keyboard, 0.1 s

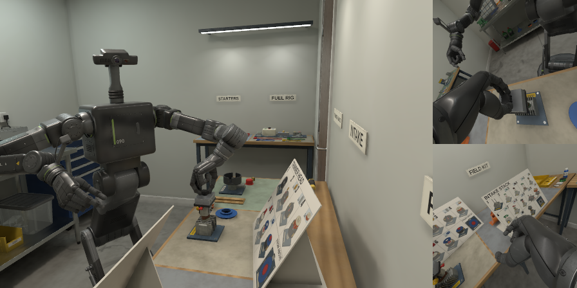R -338 319 795, 79 57 21, 25 1 -97, 28, tips 15 17 124, 15 77 125, 6 44 74, -10 40 66, -21 39 59. L -52 375 1006, -3 100 -2, 99 3 11, 19, tips 16 -29 124, 24 -62 125, 7 -64 125, -10 -42 56, -22 -42 51. Base. Camera 1420, -1 20 98, 100 3 0

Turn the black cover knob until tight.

R> x1 L> x14 thumb 2 9 2 index 1 -3 1 middle 0 -5 2
